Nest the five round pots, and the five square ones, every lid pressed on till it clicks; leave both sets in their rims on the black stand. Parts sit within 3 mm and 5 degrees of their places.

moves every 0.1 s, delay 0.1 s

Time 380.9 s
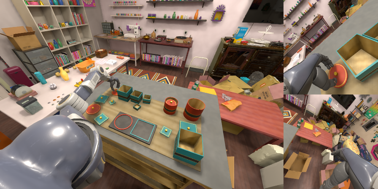C540 R657550278500600500576500565096t515488623i521606624m504606625r487607622l472604602e624556210 L443631428500600501452501412036t515479624i524428625m507428625r490460566l479461560e423582329 E536540

hold
hold
L500505498t500495500i500505500m500505500
L500511498
L500512498500500501500t500495500
L500509499t500496500i500505500m500505500e502500502
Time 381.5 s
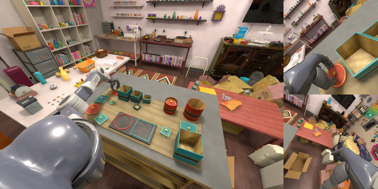C540 R657550278500600500576500565096t515488623i521606624m504606625r487607622l472604602e624556210 L443635427500600500452500412027t515474624i524432625m507432625r490460566l479461560e424584328 E536540

L500507499t500496500i500505500
L500504499t500496500i500505500m500505500
Lt500496500i500505500m500505500
L500500499t500496500i500505500m500505500
Lt500496500i500505500m500505500
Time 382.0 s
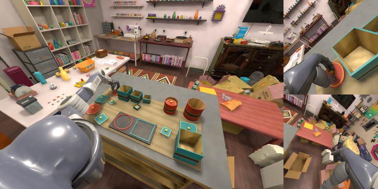C540 R657550278500600500576500565096t515488623i521606624m504606625r487607622l472604602e624556210 L443638428499600500452500412014t515468624i524440625m507440625r490460566l479461560e424584328 E536540

Lt500496500i500505500m500505500
Lt500495500i500505500m500505500
Lt500497500i500505500m500501500
L500498498t500499500i500503500m500501500
L500496498t500493498i499503499m499504498r500500499
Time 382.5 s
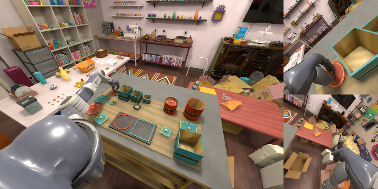C540 R657550278500600500576500565096t515488623i521606624m504606625r487607622l472604602e624556210 L443638428499600500452500412007t515466625i524445626m507443626r490460566l479461560e424584328 E536540

L499488499t501488496i499504498m499507497r500500497l501500497
L500476499m499506497
L500462499t501488497i499505498m500506498r500500497
L500453498t501489497i499506498r500500497l501500497
L500451498
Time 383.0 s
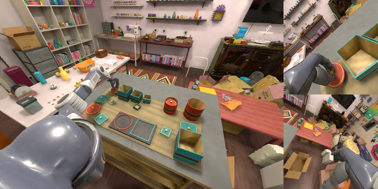C540 R657550278500600500576500565096t515488623i521606624m504606625r487607622l472604602e624556210 L443625427499600501452500412005t515464625i524445626m506444626r490460563l479461557e421578329 E536540

L503455497m500507497r500500497e498475505
L515463492499501499500r500500497l500500498
L527472486499502500500
L538479481500502500500
L543483478500502500500t501488496r500499498l500499498e495495497
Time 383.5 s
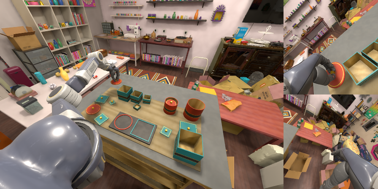C540 R657551278500600500576500565096t515488623i521606624m504606625r487607622l472604602e624557210 L452606424499600500450500413005t515464625i524446626m507444626r490460559l479461553e419571328 E536540

L546487476500502500500t502487495i498506497m499508496
L547489476500502500500t502485495i498507497
L547491476500503499500r499499499l500499499
L548492476m499508496e507494506
L548493476500502500500r499499499l500499500
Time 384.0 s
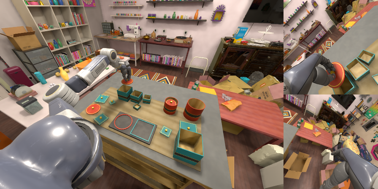C540 R657550278500600500576500565096t515488623i521606624m504606625r487607622l472604602e624556210 L480599410500600500447500415004t515464624i524446625m506444626r490459557l478459551e419568329 E536540

L547494476500503500500t502486496i498506498r500498499l500499500
L547496476499503500500t502485495i498507498
L548496476499502500500t501489496i498505498m500506497e519495512
L548497476500502500500e520492512
L547498476500503499500t501489497e522494512
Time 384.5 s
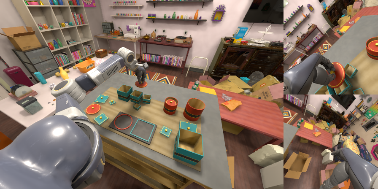C540 R657550278500600500576500565096t515488623i521606624m504606625r487607622l472604602e624556210 L506597398499600500443500418005t515465624i524446625m506444625r490457556l478458551e427565334 E536540

L547499476500503499500e525497512
L547500476500502500500e529495513
L547502476500502500500e531495512
L547504476500502500500e533497511
L547506476500503500500e536498510
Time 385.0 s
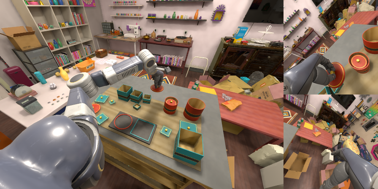C540 R657550278499600500576501565096t515488623i521606624m504606625r487607622l472604602e623556210 L529598386500600500440500420005t515465625i524446625m507444625r490457556l478458551e442563341 E536540

Re500501501 L544510477e535502508
L535515482500502499500e528505505
L524519487e521508503
L511518493
L502514497
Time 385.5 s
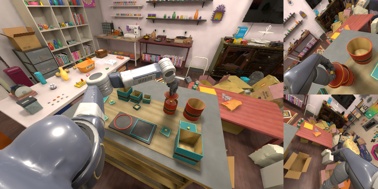C540 R657550278499600500576501565096t515488623i521606624m504606625r487607622l472604602e623556211 L548605377500600500437500422005t515465625i524446625m507444625r490457556l478458551e454565343 E536540

L499509499
L499506500
L499503500
hold
L499500499
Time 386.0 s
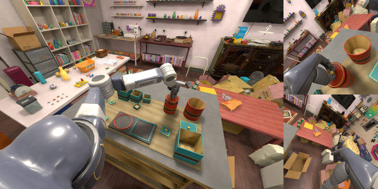C540 R657550278499600500576501565096t515488623i521606624m504606625r487607622l472604602e623556210 L549609377500600500437500422005t515465625i524446625m507444625r490457556l478458551e454567343 E536540

hold
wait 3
L498500500
hold
L498500500
hold
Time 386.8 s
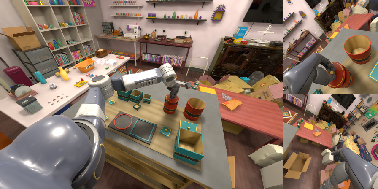C540 R657550278499600500576501565096t515488623i521606624m504606625r487607622l472604602e623556210 L548610377500600500437500422005t515465625i524446625m507444625r490457556l478458551e454567343 E536540

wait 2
L500502500501500501500
L500506500501500502500
L500508500501500501500
L499508499
L499507499
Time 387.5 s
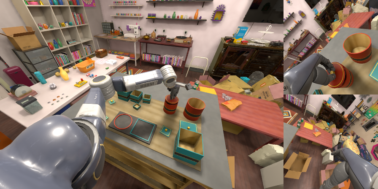C540 R657550278499600500576501565096t515488623i521606624m504606625r487607622l472604602e623556210 L549612377499600501437500422005t515465625i524446625m507444625r490457556l478458551e454568343 E536540

L499505500
L499505500
L499507499
L499510499t501487495
L498513500t501485495i499506498m499507497
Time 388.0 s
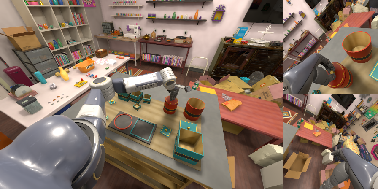C540 R657550278500600500576500565096t515488623i521606624m504606625r487607622l472604602e624556211 L549614378499600502437501422005t515465625i524446625m507444625r490457556l478458551e455570343 E536540

L498513500t501484495i499508498m499508497
hold
Li498507497
L498513500
L498512500
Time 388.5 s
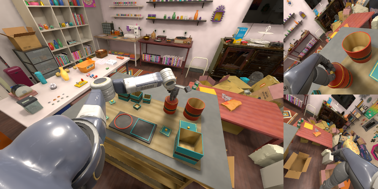C540 R658550278499600500576500565096t515488623i521606624m504606625r487607622l472604602e624556212 L549614378499600502437501422004t514465625i524447625m506444625r490457556l478458551e455570344 E536540

L498504500
L498497500499501501500e499495500
L498496500499507499500e494498499
L498497499499512497500t501487496i499506498m500507497e492501499
L498500497499510498500t501490496i499505498
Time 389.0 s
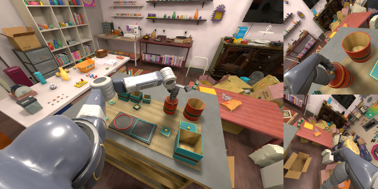C540 R657551278499600500576501565096t515488623i521606624m504606625r487607622l472604602e623557210 L549615377499600500432499427004t515464625i524446625m506444626r490457556l478458551e452570342 E536540

L498502498
L499505499
L500507500t501489497m500506497
L499510499
L499512499500500500500t502487496i498506498m500507497
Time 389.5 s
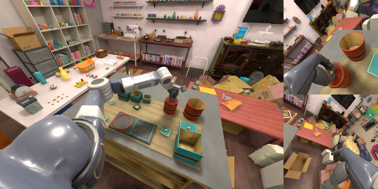C540 R657550278500600500576500565096t515488623i521606624m504606625r487607622l472604602e624556211 L549615378501600500427501431004t515464624i524446625m506444626r490457556l478458551e453571343 E536540

L499513500t502486496
Lt502485495m499509496
hold
Li498507497
L499512499
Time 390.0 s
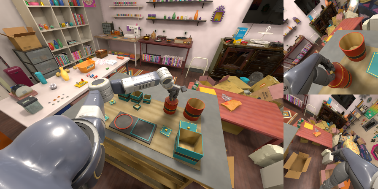C540 R658550278499600500576500565096t515488623i521606624m504606625r487607622l472604602e624556212 L549616378501600500427500432003t514463624i524446625m505444626r490457556l478458551e453572343 E536540

L499502499
L499496499
L499491499
L498488499t501487496i499505498m500507497
L498489499t501490497m501506497
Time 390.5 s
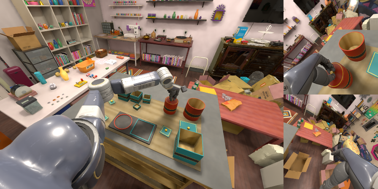C540 R657550278499600500576501565096t515488623i521606624m504606625r487607622l472604602e623556210 L549614377500600499427500431004t515464624i524446625m505444626r490457556l478458551e452570342 E536540

L499492498
L500495499
Lt501488496m499507497
Lt501486496i498506498m499508497
Lt502485495m499509496
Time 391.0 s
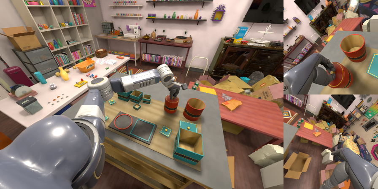C540 R657550278499600500576500565096t515488623i521606624m504606625r487607622l472604602e623556210 L549612377501600500427500431004t515464624i524446625m506444626r490457556l478458551e452570342 E536540

Li498507498
hold
hold
hold
L499503499502507500500
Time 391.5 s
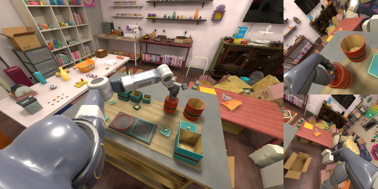C540 R657550278499600500576500565096t515488623i521606624m504606625r487607622l472604602e623556210 L549612377501600500427500431004t515464624i524446626m506444626r490457556l478458551e452570342 E536540

L499506499504513500500
L499506499503510500500
L499505499
L499506499e501500500
L499507499
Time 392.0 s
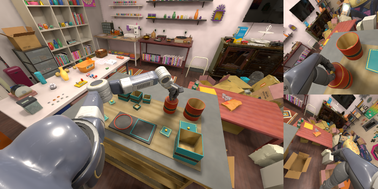C540 R657550278499600500576501565096t515488623i521606624m504606625r487607622l472604602e623556210 L549616377500600503419502441004t515464624i523446626m506444626r490457556l478458551e451572342 E536540

L499506499
L498507499
L498508499500500500500
hold
L499508500
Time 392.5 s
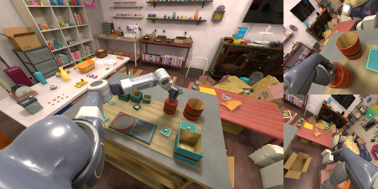C540 R657550278499600500576500565096t515488623i521606624m504606625r487607622l472604602e624557211 L549616378501600504419504441004t515464624i523447626m506444626r490457556l478458551e451573342 E536540

hold
hold
L498510499
L498513499
L498514500
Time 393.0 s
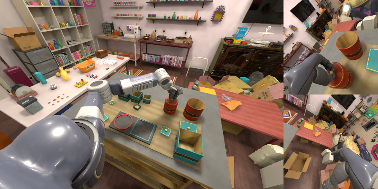C540 R658550278499600500576500565096t515488623i521606624m504606625r487607622l472604602e624557211 L549616378501600504419504441004t515464624i523447626m506444626r490457556l478458551e451573343 E536540

L499515500
hold
hold
L498517500
L498519500
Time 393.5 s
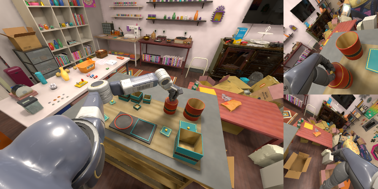C540 R658550278500600500576500565096t515488623i521606624m504606625r487607622l472604602e624557212 L550616378501600504419504441004t515464624i523447626m506444626r490457556l478458551e452574343 E536540

L498521500
hold
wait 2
L498524500
L498526500
L498527500
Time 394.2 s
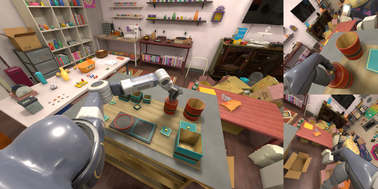C539 R658550278500600500576500565096t515488623i521606624m504606625r487607622l472604602e624557212 L550617379502600505419504441004t515464624i523447626m506444626r490457556l478458551e452574344 E536540

L498528500
hold
hold
L498512500
L499497500e500494501
L499491500e499492501
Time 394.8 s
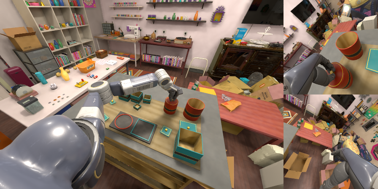C540 R658551278499600500576500565096t515488623i521606624m504606625r487607622l472604602e624557212 L549616378501600504419503441004t515464624i523447626m506444626r490457556l478458551e452573343 E536540

L498487498e500492501
L497487496
L498490497t501485495i499506497m500507496
hold
hold
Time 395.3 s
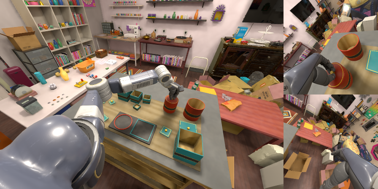C540 R657550278500600500576500565096t515488623i521606624m504606625r487607622l472604602e624556210 L549612377501600504419503441004t515464624i524447625m506444626r490457556l478458551e451571342 E536540

hold
hold
hold
hold
hold
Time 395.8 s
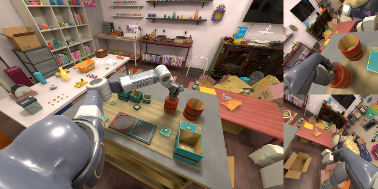C540 R657550278499600500576500565096t515488623i521606624m504606625r487607622l472604602e623556210 L549612377501600504419503441004t515463624i524447625m506443626r490457556l478458551e451571342 E536540

hold
L499503502500507500500
L498507504500514499500
L498508503500510499500
L499506500
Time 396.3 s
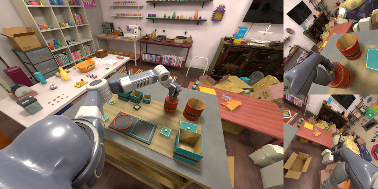C540 R657551278499600500576501565096t515488623i521606624m504606625r487607622l472604602e623557210 L549615378502600503412503452004t515463624i524447625m506443626r490457556l478458551e450574341 E536540

L499505498
L499506498
L499507499
L499508499
hold
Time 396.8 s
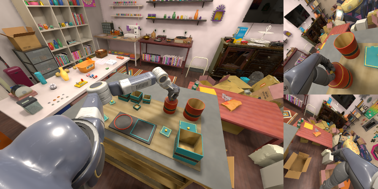C540 R657550278499600500576500565096t515488623i521606624m504606625r487607622l472604602e624557211 L549616379502600504412504452003t515463624i524446625m506443626r490457556l478458551e450575342 E536540

hold
hold
hold
L499511500
L499513500t502485495m499509496
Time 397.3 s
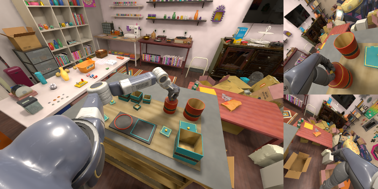C540 R658551278499600500576500565096t515488623i521606624m504606625r487607622l472604602e624557211 L549616379502600504412504452003t515463624i524446625m506443626r490457556l478458551e451575342 E536540

L499514500
L499515500
hold
hold
L499517500
L499520500
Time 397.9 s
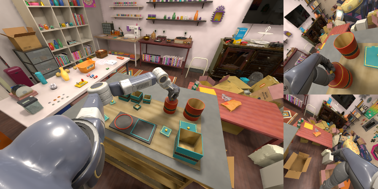C540 R658551278500600500576500565096t515488623i521606624m504606625r487607622l472604602e624557212 L550617379502600504412504452003t514463624i524447625m505443626r490457556l478458551e451576343 E536540

L499521500
Le499506499
L500522501
hold
L499522500
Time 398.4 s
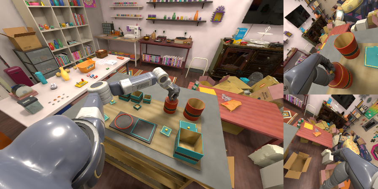C539 R658550278500600500576500565096t515488623i521606624m504606625r487607622l472604602e624557212 L550616380503600504412504452003t514462623i524447625m505443626r490457556l478458551e452575343 E536540

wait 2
L499524501
L499526501
L499528500
hold
L499529501
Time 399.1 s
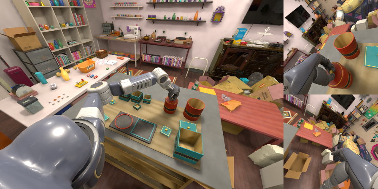C539 R658550278500600500576500565096t515488623i521606624m504606625r487607622l472604602e625557213 L550616380503600504412505452002t514462623i524447625m505442626r490457556l478458551e452575344 E536540

hold
hold
L499512501
L499498501
L500491501e500493501
L499487499e499491501
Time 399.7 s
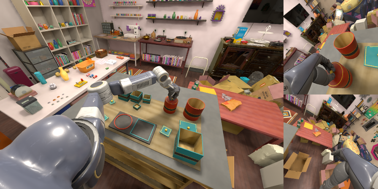C540 R658551278499600500576501565096t515488623i521606624m504606625r487607622l472604602e623556210 L549615379501600503412502452002t515462624i524447625m505443626r490457556l478458551e450574341 E536540

L497487496
L497491497
L499495499
L500499500
hold
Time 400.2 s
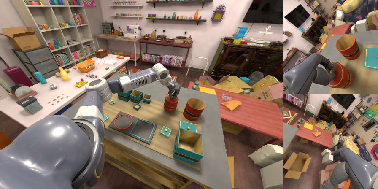C540 R657550278499600500576500565096t515488623i521606624m504606625r487607622l472604602e623556210 L549612378502600503412503452002t515462624i524447625m505443626r490457556l478458551e450572342 E536540

hold
hold
hold
Lt501486495
hold
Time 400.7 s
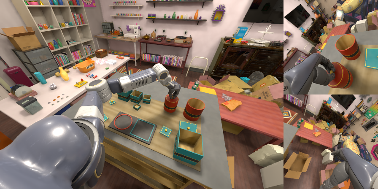C540 R657550278499600500576500565096t515488623i521606624m504606625r487607622l472604602e623556210 L549612378502600503412503452002t515462624i524447625m505443626r490457556l478458551e450572342 E536540

L499500500500502500500
L500503501500508500500
L500507502501513499500
L499508501501509499500
L498506500500503500500
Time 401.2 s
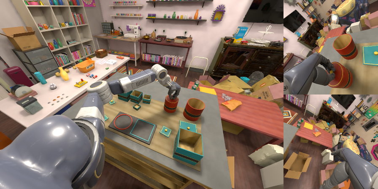C540 R657550278499600500576501565096t515488623i521606624m504606625r487607622l472604602e623556210 L549615379503600504407504464002t515462624i524447625m505443626r490457556l478458551e450575341 E536540

L499505499
L499506499
L499506499
L499508499
Lt500487495i498505498
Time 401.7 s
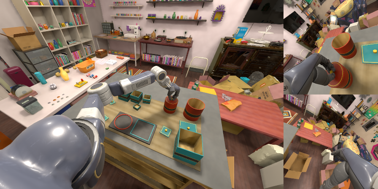C540 R657550278500600500576500565096t515488623i521606624m504606625r487607622l472604602e624557211 L549616380503600504407504464002t515462624i524447625m505443626r490457556l478458551e451576342 E536540

hold
hold
L499511500
L498513500
L498514500t502487496i499506498
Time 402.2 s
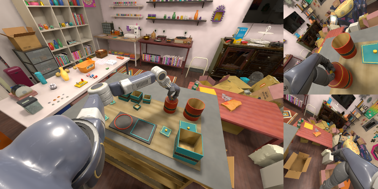C540 R658550278499600500576500565096t515488623i521606624m504606625r487607622l472604602e624557211 L550616380503600504407504464003t514462623i524447625m505443626r490457556l478458551e452577342 E536540

L499515500
hold
hold
L499518500
L499520499e498507498
L498521499e497506498
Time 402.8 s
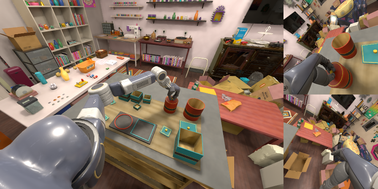C539 R658550278500600500576500565096t515488623i521606624m504606625r487607622l472604602e624557212 L550617381503600504407505464002t515462623i524447625m505443626r490457556l478458551e452577343 E536540

L499522500
hold
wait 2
L498525500
L498527500
L499528500
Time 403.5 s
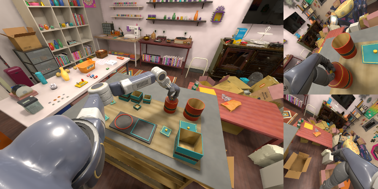C539 R658550278500600500576500565096t515488623i521606624m504606625r487607622l472604602e624557213 L550617381504600505407505464002t515462623i524447625m505443626r490457556l478458551e452577343 E536540

L499529500
hold
hold
L499513500
L499498500
L499491500
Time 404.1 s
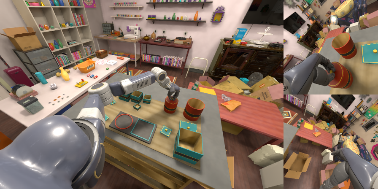C540 R658551278499600500576501565096t515488623i521606624m504606625r487607622l472604602e624557211 L549616380502600503407503464002t515462624i524447625m505443626r490457556l478458551e452576342 E536540

L498487498
L497487496
L497491497
L499496499
hold
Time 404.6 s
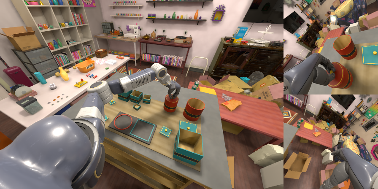C540 R657550277500600500576500565096t515488623i521606624m504606625r487607622l472604602e624556210 L549612379502600504407504464002t515462624i524447625m505443626r490457556l478458551e451574342 E536540

hold
hold
hold
hold
hold
